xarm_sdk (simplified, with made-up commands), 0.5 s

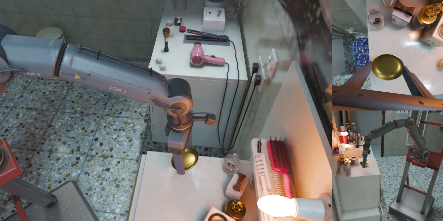R 596 -420 92, 7 -10 -99, -82 -57 0, 91. Camera 258 -748 826, 42 53 -73, 78 -62 0
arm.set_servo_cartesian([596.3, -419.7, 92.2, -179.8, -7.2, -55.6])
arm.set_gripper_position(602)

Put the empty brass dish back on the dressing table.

arm.set_servo_cartesian([586.6, -412.1, 63.6, -179.9, 10.4, -44.3])
arm.set_gripper_position(518)
